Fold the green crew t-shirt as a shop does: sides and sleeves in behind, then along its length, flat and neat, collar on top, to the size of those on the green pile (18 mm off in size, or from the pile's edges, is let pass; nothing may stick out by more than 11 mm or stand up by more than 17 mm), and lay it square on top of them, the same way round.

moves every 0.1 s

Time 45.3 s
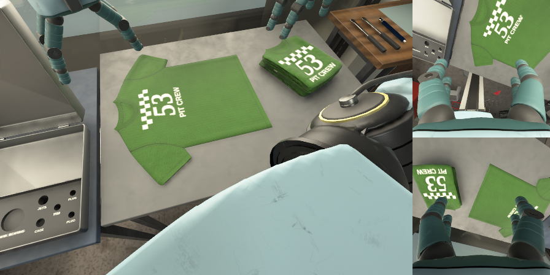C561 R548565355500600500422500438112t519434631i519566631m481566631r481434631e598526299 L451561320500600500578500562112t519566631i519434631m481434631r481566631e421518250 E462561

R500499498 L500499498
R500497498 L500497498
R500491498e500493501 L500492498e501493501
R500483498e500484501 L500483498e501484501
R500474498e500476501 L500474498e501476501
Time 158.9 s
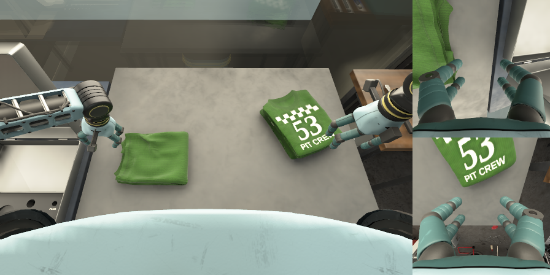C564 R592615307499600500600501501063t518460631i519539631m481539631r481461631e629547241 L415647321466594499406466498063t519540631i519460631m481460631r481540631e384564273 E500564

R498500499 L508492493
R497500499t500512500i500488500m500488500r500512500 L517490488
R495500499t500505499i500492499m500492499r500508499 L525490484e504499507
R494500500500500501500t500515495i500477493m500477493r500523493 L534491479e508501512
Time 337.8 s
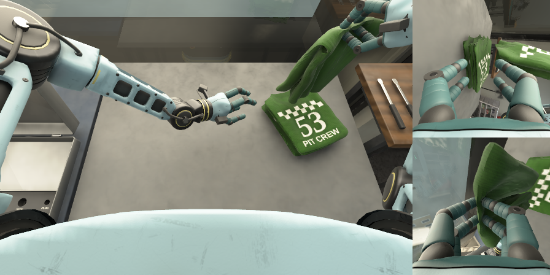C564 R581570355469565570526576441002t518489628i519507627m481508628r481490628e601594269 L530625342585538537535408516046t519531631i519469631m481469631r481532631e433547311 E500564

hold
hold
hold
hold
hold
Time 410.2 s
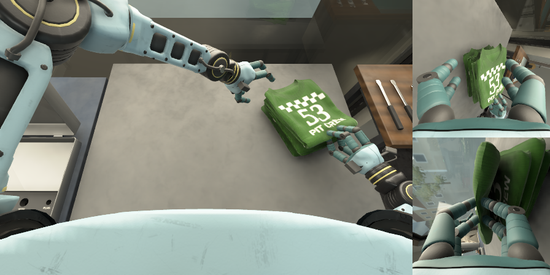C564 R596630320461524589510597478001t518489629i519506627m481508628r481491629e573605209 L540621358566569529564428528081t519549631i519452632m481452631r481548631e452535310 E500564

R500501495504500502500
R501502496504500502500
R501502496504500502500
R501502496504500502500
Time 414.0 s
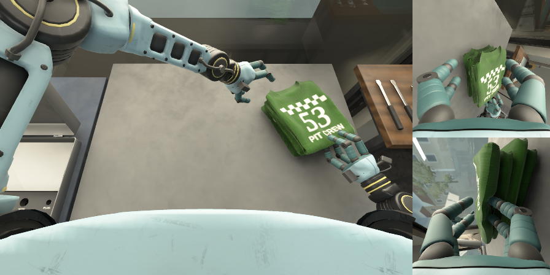C564 R598635317460514591505599487027t518479631i519521631m481521631r481478632e570607212 L540621358566569529564428528081t519549631i519452632m481452631r481548631e452535310 E500564

Rm500504500
Ri500502500
Rt500498500i500503500m500505500r500498500
R500499499i500504500
R500499498m500505500
hold
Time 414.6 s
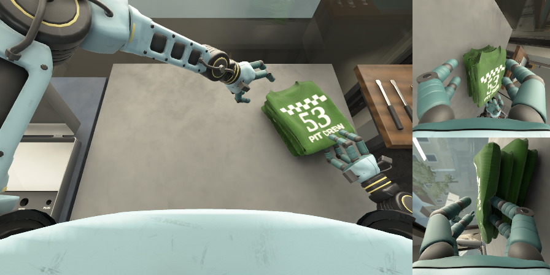C564 R598634317460514591505599487032t518475631i519523631m481523631r481476632e570607212 L540621358566569529564428527081t519549631i519452632m481452631r481548631e452535310 E500564

Ri500504500m500506500r500499499
Rt500499500m500506501
R500500498t500498500i500506501m500507501r500498500
R500500497i500506501m500507501r500498500
R501500495499500499500t500497500i500507501m500508501r500497500
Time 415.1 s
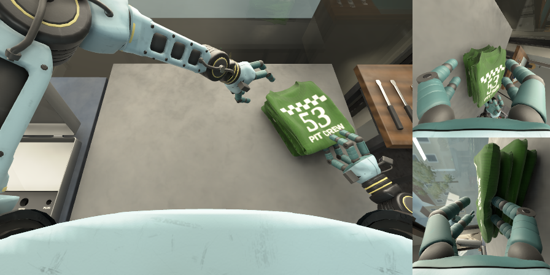C564 R598634316460514591505599487036t518474631i519526631m481526630r481474631e570607212 L540621358566569529564428527081t519549631i519452632m481452631r481548631e452535310 E500564

R502500493m500508501
R502500492t500497500i500508500m500509501r500497500
R503500491499500500500i500507500
R503499490499500500500t500498500i500507500m500508500r500497500
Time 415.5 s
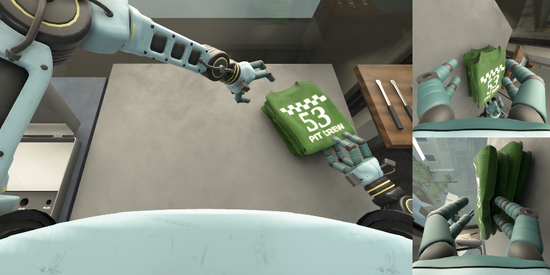C564 R599635314460515590506599486045t518471631i519532631m481533631r481471631e570606211 L540621358566569529564428528081t519549631i519452632m481452631r481548631e452535310 E500564

R503499490499500499500i500502500m500501500
R503498489499500499500t500497500i500499500m500498500r500497500
R503499489499500499500
R504498489t500496500i500499500m500499500r500497500
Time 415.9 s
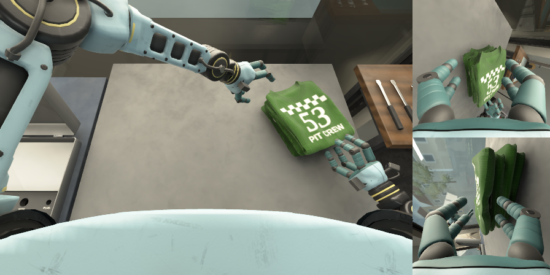C564 R600634311460517590507599485050t518468631i519534631m481534631r481468631e570605208 L540621358566569529564428528081t519549631i519452632m481452631r481548631e452535310 E500564

R504497490498500499500i500501500r500497500
R503496491497500499500t500497500i500503500m500502500r500496500
R503494490496500498500
R503493490496500498500t500497500i500504500m500504500r500496500
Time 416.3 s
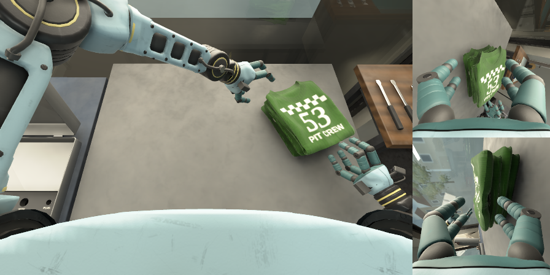C564 R602634308460520590508598482055t518465631i519536631m481535631r481465631e571603206 L540621358566569529564428528081t519549631i519452632m481452631r481548631e452535310 E500564

R503492490496500498500
R503491491496500498500t500496500i500504500m500504500r500496500
R502492493496500498500
R501494495496500498500i500502500
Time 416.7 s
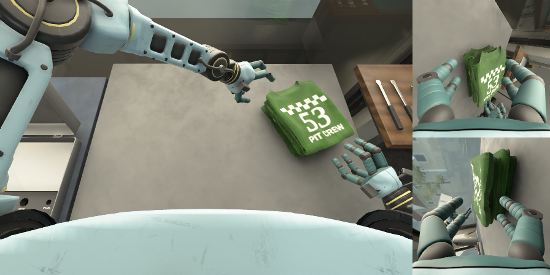C564 R603631305461525589510597477062t518461631i519539631m481539631r481461631e572601203 L540621358566569529564428527081t519549631i519452632m481452631r481548631e452535310 E500564

R500496497
hold
hold
hold
hold
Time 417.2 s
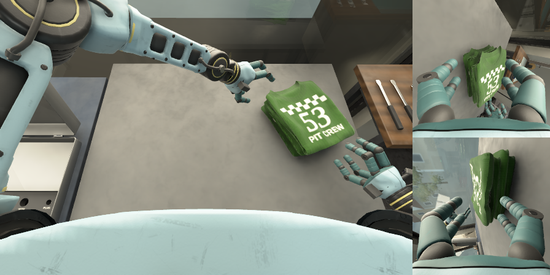C564 R603631305461528588511596475063t518460631i519540631m481539631r481461631e572600202 L540621358566569529564428528081t519549631i519452632m481452631r481548631e452535310 E500564

hold
hold
hold
R500500499
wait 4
R498493499498498496500
R498487500496497491500
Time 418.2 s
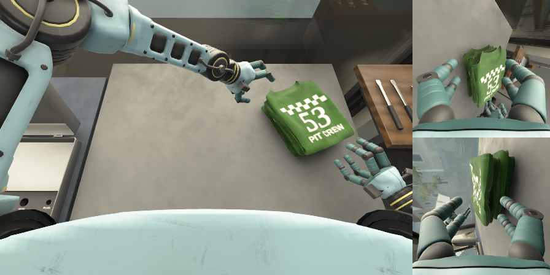C564 R603630305461528588512596474063t518460631i519540631m481539631r481461631e573600202 L540621358566569529564428528081t519549631i519452632m481452631r481548631e452535310 E500564

R498483500495496488500
R499482500495496487500
R498482500494495486500
R498483500494495486500
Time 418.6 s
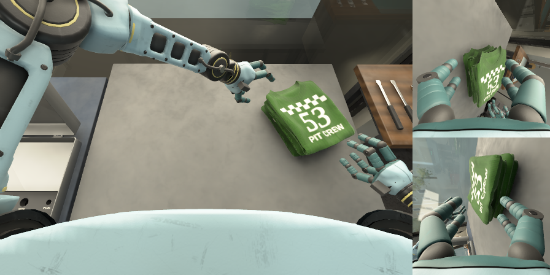C564 R603625305462539584526591469063t518460631i519540631m481539631r481460631e577596199 L540621358566569529564428527081t519549631i519452632m481452631r481548631e452535310 E500564

R498484500494495486500
R498485500495495486500t500494500i500506500m500506500r500494500
R498486501495495486500
R498488501494495486500t500495500m500506500r500494500
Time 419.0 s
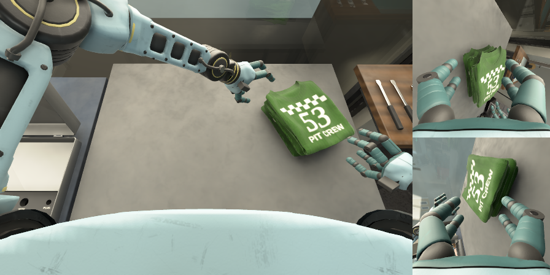C564 R603621305465551579542584465071t518456632i519544631m481543632r481457631e582592197 L540621358566569529564428528081t519549631i519452632m481452631r481548631e451535310 E500564

R498490502494493486500t500496500i500504500m500505500r500495500e517494503
R497491503493490485500t500495500i500505500m500505500r500495500e518499508
R497492504493488485500e522499512
R497491506493487484500t500496500i500505500m500505500r500495500e527495513
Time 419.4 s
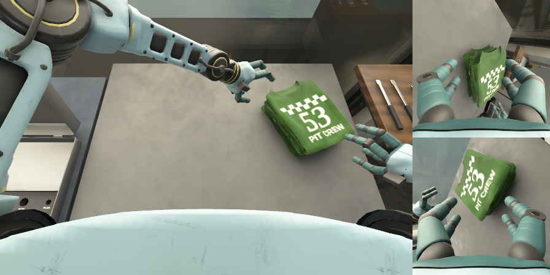C564 R602618306466562571559573464082t518451632i519548631m481548632r481451631e587591198 L540620358566569529564428528081t519549631i519452632m481452631r481548631e452535310 E500564

R496492508492486484500e531492514
R495492509492486484500t500496500i500505500m500505500r500496500e534489517
R494493511492486484500i500503500r500497500
R494493512492486484500t500496500i500504500m500504500r500496500
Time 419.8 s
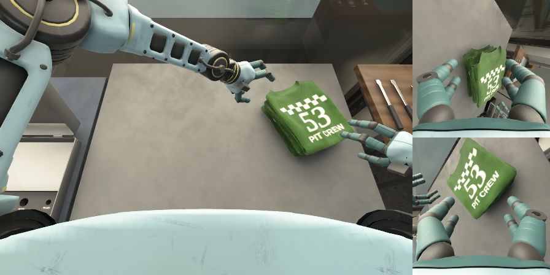C564 R601616309468574560576558469090t518447632i519553631m481553632r481447631e598587203 L540620358566569529564428528081t519549631i519452632m481452631r481548631e451535310 E500564

R493493512493486484500
R492494513493487484500t500496500i500504500m500504500r500496500
R492495513493487484500
R493495513493487484500t500496500i500505500m500504500r500495500
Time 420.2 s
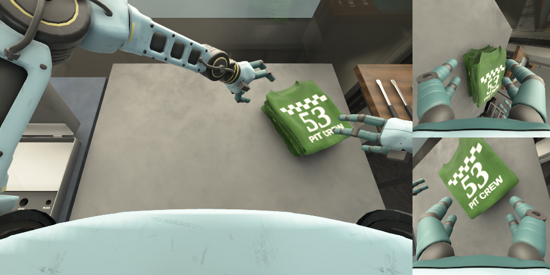C564 R599615313474583549589540477099t518442632i519557631m481557632r481443631e608583211 L539620358566569529564428528081t519549631i519452632m481452631r481548631e451535310 E500564

R493496512492486484500
R493497512492486485500i500503500m500503500r500497500
R493498512492485487500
R493500512492485489500t500498500i500502500m500502500r500498500
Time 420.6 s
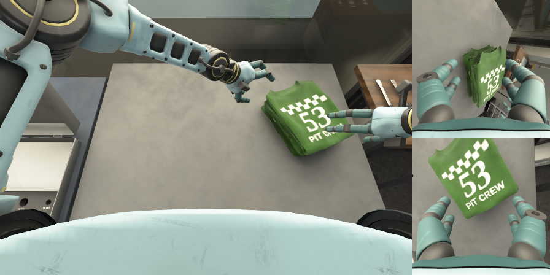C564 R597614317482591537597523489106t518439632i519561631m481561632r481439631e618576222 L539620358566569529564428528081t519549631i519452632m481452631r481548631e451535310 E500564

R494501512491484491500i500501500r500499500
R494503511491484492500i500502500m500502500r500498500
R494505511490484492500i500501500r500499500
R494507511491484492500t500498500i500502500m500502500r500498500
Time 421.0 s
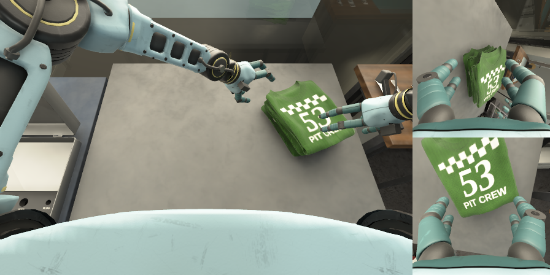C564 R595615321486596524599513505110t518437632i519563631m481563631r481437631e625566234 L539620357566569529564428528081t519549631i519452632m481452631r481548631e451535310 E500564

R494508512491484492500i500501500r500499500
R494510512491484492500i500502500r500498500
R494511512491484492500i500501500m500501500r500499500e499427557
R495512512491484492500t500499500i500502500m500501500r500498500e490432559
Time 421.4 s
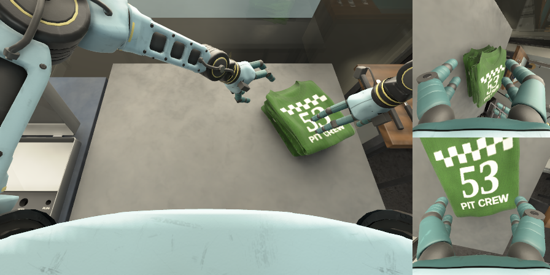C564 R594619325492599512597505523112t518435631i519565631m481565631r481435631e628547250 L539620357566569529564428528081t519549631i519452632m481452631r481548631e451535310 E500564

R494513512491484492500i500501500r500499500
R493513512491485493500m500501500
R493510509494489495500
hold
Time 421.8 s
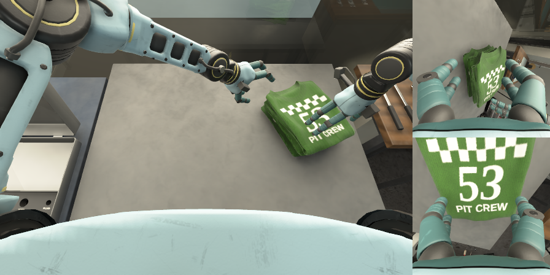C564 R593624329499600501592501538112t518434631i519566631m481566631r481434631e622532267 L539621357566569529564428528081t519549631i519452632m481452631r481548631e452535310 E500564

hold
hold
hold
hold
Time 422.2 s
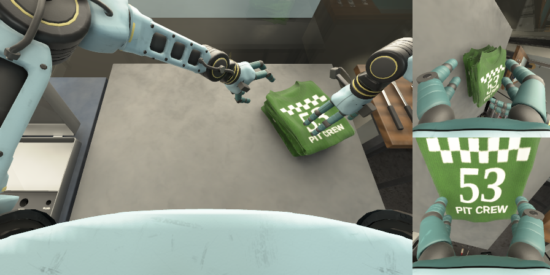C564 R592624329500600500592500540112t518434631i519566631m481566631r481434631e621532269 L540621357566569529564428527081t519549631i519452632m481452631r481548631e452535310 E500564

Rt500498499i500502499m500501499r500498499
Rt500490496i500509496m500509496r500491496
Rt500481489i500519489m500519489r500481489
Rt500476484i500524484m500524484r500476484
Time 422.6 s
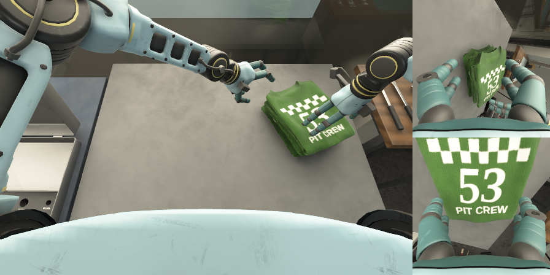C564 R592624329500600500592500540112t518424627i519574627m481574628r481426627e621532269 L539621357566569529564428528081t519549631i519452632m481452631r481548631e452535309 E500564

Rt500481485i500520485m500520485r500480485
Rt500490491
hold
Rr500496497
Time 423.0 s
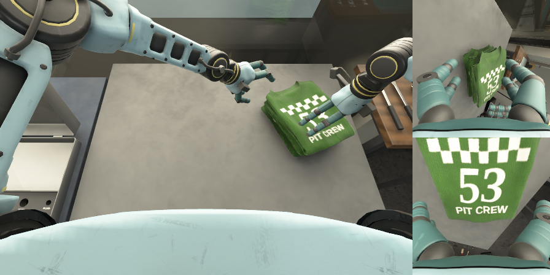C564 R592624329500600500592500540112t518409616i519592615m481593614r481409615e621532269 L539621357566569529564428528081t519549631i519452632m481452631r481548631e451535310 E500564

hold
R500501498t500504502i500495503m500494504r500505503
R500504498500499499500r500505504
R500507498t500503502i500495503m500494504r500505503
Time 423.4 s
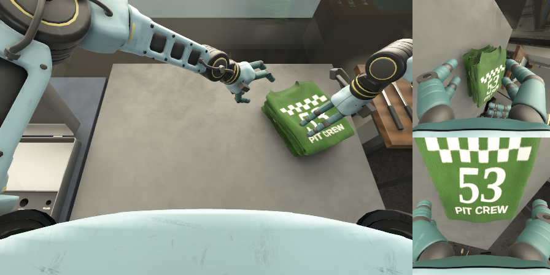C564 R592625329500600500592500540112t518415619i519587618m481587618r481411617e621532269 L539621357566569529564428528081t519549631i519452632m481452631r481548631e451535310 E500564

R500509498t500501501m500498501r500502501
R499511499t500506504i500492505m500493505r500508506
R499512498t500502501i500497502m500497502r500502502
R499511499t500506503i500490506m500490506r500510506
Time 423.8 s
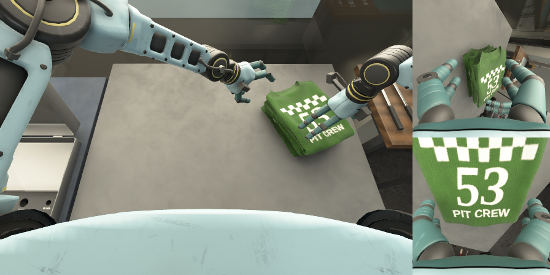C564 R592629329500600500591500541112t518418621i519582622m481583621r481416621e621532271 L539621357566569529564428528081t519549631i519452632m481452631r481548631e452535310 E500564

R499509499t500501500i500497502m500497501r500502501
R499505499t500508504i500488506m500488506r500512506
R499502499t500497498i500505497m500504497r500498498
hold
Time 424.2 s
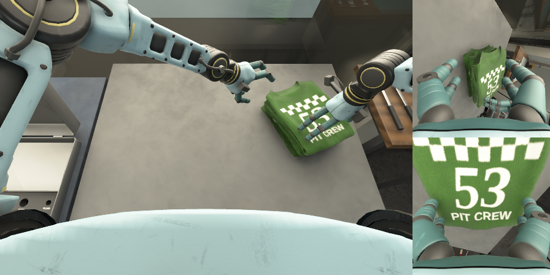C564 R592631329500600500591500541112t518421622i519577624m481578624r481421623e620533272 L539621357566569529564428528081t519549631i519452632m481452631r481548631e452535309 E500564

Ri500508495
Rr500497498
hold
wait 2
R499503499
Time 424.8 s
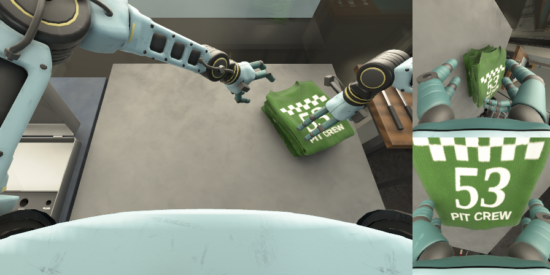C564 R592631329500600500591500541112t518418621i519583621m481582621r481417621e620533272 L539621357566569529564428528081t519549631i519452632m481452631r481548631e451535310 E500564

R499507499500501500500e496498507
R499509499e494497510
R499509499e493496511
R499508499e495498508
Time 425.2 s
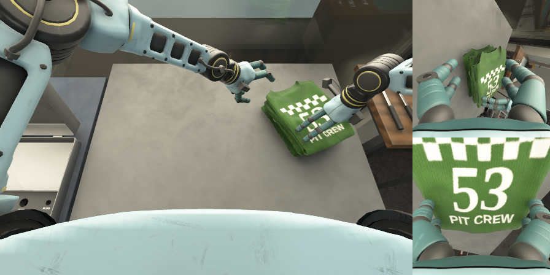C564 R592634329500600500592500540112t518418621i519583621m481582621r481417621e619532274 L539620357566569529564428528081t519549631i519452632m481452631r481548631e451535309 E500564

R500508499e496500507
R500507499
R500506498
R499506498
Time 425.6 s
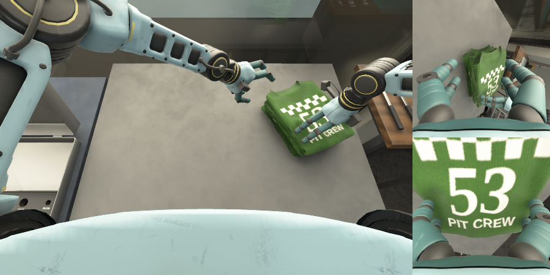C564 R592636329500600500592500540112t518418621i519583620m481582621r481417621e618532276 L539620357566569529564428528081t519549631i519452632m481452631r481548631e452535309 E500564

R499505499
R499505499
R499504499
R499503499t500499500
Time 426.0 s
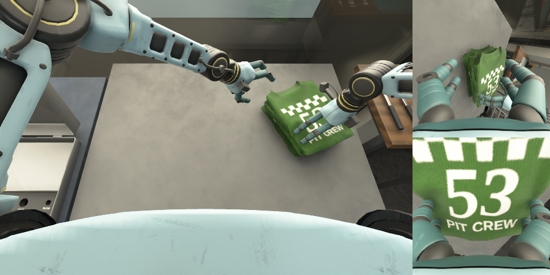C564 R592638329500600500592500540112t518417620i519583620m481582621r481417620e618532277 L540620357566569529564428528081t519549631i519452632m481452631r481548631e452535310 E500564

R499502499e496499506
Re496497505
hold
R499501499
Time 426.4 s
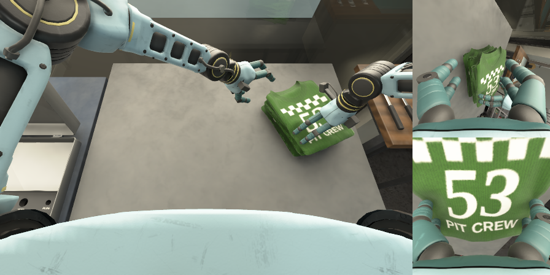C564 R592638329500600500592500540112t518416620i519583620m481583621r481417620e617531278 L540620357566569529564428527081t519549631i519452632m481452631r481548631e452535310 E500564

Rt500502501m500501500
hold
Ri500499501
R500501499500500500500
hold
Ri500498501
Rm500499501
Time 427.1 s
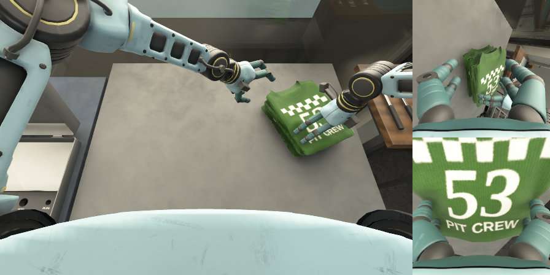C564 R593638329500600500592500540112t518416620i519584620m481584620r481417620e617531278 L540620357566569529564428527081t519549631i519452632m481452631r481548631e452535310 E500564

Rt501502501m500498501
Ri500498501r500501501
R499500498
R500500497t500502501
hold
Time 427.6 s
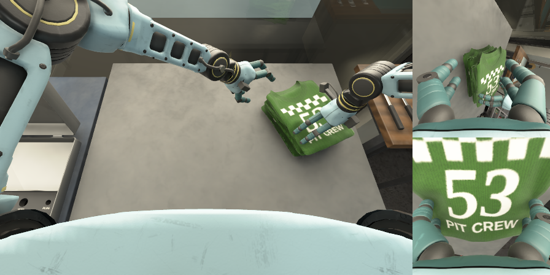C564 R593638329500600500592500540112t519417621i519583620m481583620r481417620e617531278 L540620357566569529564428527081t519549631i519452632m481452631r481548631e452535310 E500564

R500501496
R500501496i500499501
R501501495
Rt499500500
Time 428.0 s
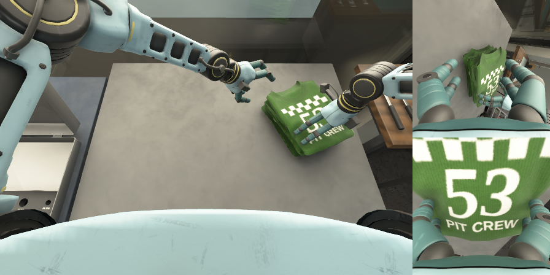C564 R593638328500600500592500540112t519418621i519583620m481583620r481417620e617531277 L540620357566569529564428528081t519549631i519452632m481452631r481548631e452534309 E500564

hold
R500501496
hold
R500500496t500499500m500498500
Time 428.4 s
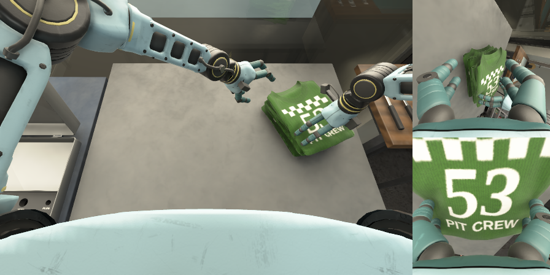C564 R593638328500600500592500540112t518418621i519583620m481583620r481417620e618531276 L540620357566569529564428528081t519549631i519452632m481452631r481548631e452534309 E500564

Ri500498501r500502500
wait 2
Rm500502499
hold
Rt500501501m500503499r500498500
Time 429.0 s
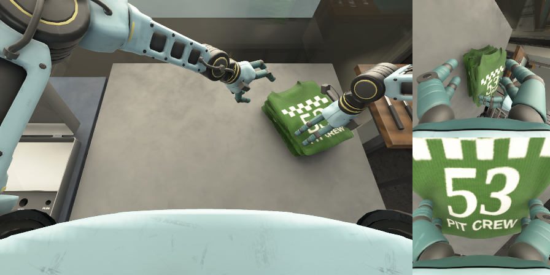C564 R593638328500600500592500540112t519416620i519583621m481582621r481418621e618531276 L540620357566569529564428528081t519549631i519452632m481452631r481548631e452534309 E500564

Rm500502499r500498499
R500501498t500502500i500499501m500502499r500498499
hold
Rt500501501i500494504m500495503r500504503
Rt500504502i500488506m500488506r500511506
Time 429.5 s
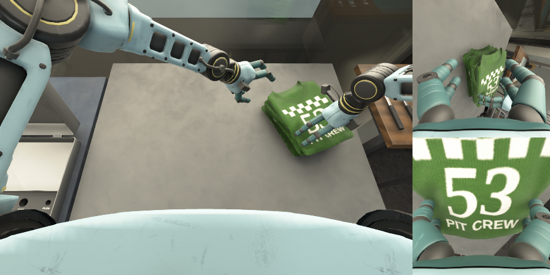C564 R593638327500600500592500540112t519418621i519582621m481583620r481417621e618531276 L540620357566569529564428527081t519549631i519452632m481452631r481548631e452534309 E500564

Ri500490506m500490506
Rt500503502i500493504m500494504r500507504
hold
Rt500502501m500496502
hold
Rm500497502
Rt500501501i500496502r500504502
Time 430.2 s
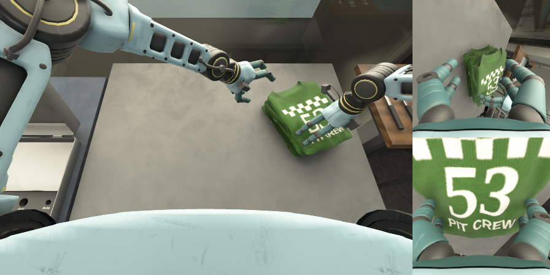C564 R593638328500600500592500540112t519419622i519579623m481578624r481421623e618531276 L540620357566569529564428527081t519549631i519452632m481452631r481548631e452535310 E500564

Ri500497502m500498501r500503502
hold
Rm500498501
R499499499i500497502
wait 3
R499499499
hold
hold
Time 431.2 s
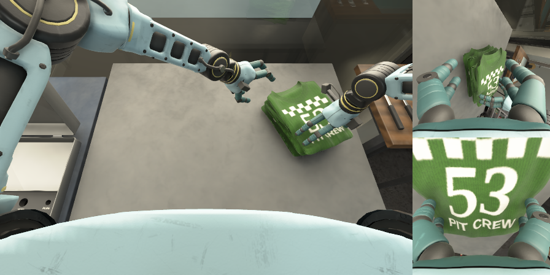C564 R593637328500600500592500540112t519420622i519578624m481578624r481422624e618531276 L540620357566569529564428528081t519549631i519452632m481452631r481548631e452534310 E500564

hold
R499499499
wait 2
Ri500497501
hold
R499501499i500498501
R499503498t500498499i500502499m500503499r500498499
R499505498t500495497i500507496m500507496r500494496
Rt500495497i500508495m500508495r500493495
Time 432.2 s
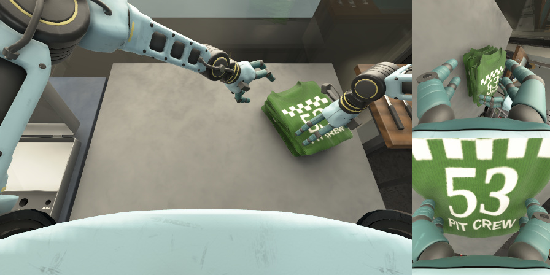C564 R593638328500600500592500540112t519418621i519580623m481580623r481420623e618531276 L540620357566569529564428527081t519549631i519452632m481452631r481548631e452534310 E500564

R499503498500499500500t500495497i500507495m500507495r500493495
Ri500505496m500505496r500494496
Ri500504497m500502498
Rt500499499
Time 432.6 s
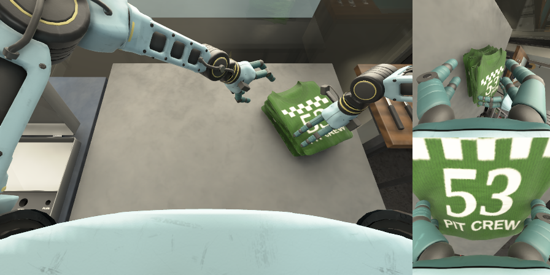C564 R593639327500600500591500540112t519413618i519586619m481586619r481413618e618532276 L539620357566569529564428527081t519549631i519452632m481452631r481548631e451534309 E500564

R499500499m500501500
Rr500500499
Ri500503498r500501501
Rm500499500
Rr500499499
Ri500499500
Rt499499500i500498501
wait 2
Rt500501500
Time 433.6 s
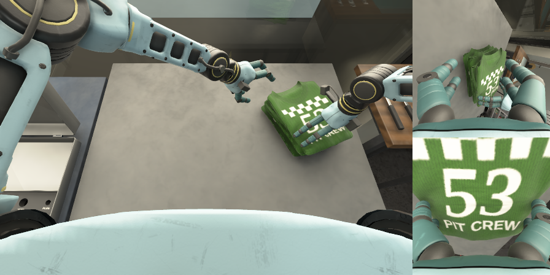C564 R593639327500600500591500540112t518412618i519586619m481585619r481414619e618532276 L540620357566569529564428528081t519549631i519452632m481452631r481548631e452534310 E500564

Rt500500499i500497502m500496502r500503502
Rt500502501i500494504m500493504r500506504
Rt500501501i500495503m500496503r500504503
R499500499t501500500i500500501m500502499r500499500
R499501498t501499500i500504498m500506497r500496498
Rt500498499i500505497m500506496r500496497
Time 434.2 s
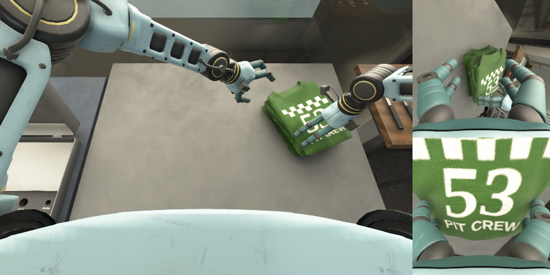C564 R593639327500600500591500541112t519413618i519586620m481585620r481414619e618532277 L540620357566569529564428528081t519549631i519452632m481452631r481548631e452534310 E500564

R500501498i500504497m500505497r500496497
R500500497t500499499m500502499r500498498
R500499496t500498498m500499500r500501500
R500499496t500502501i500495503m500493504r500506504
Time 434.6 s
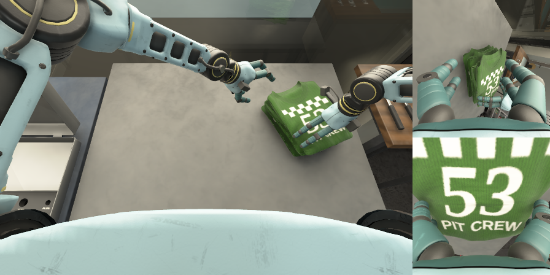C564 R593639327500600500591500541112t519411617i519589617m481589617r481412618e618532276 L540620357566569529564428528081t519549631i519452632m481452631r481548631e451534309 E500564

R501499496t500506504i500490507m500489507r500510507
hold
R501500497t500504503i500494504r500506504
R500500497m500497502r500504502
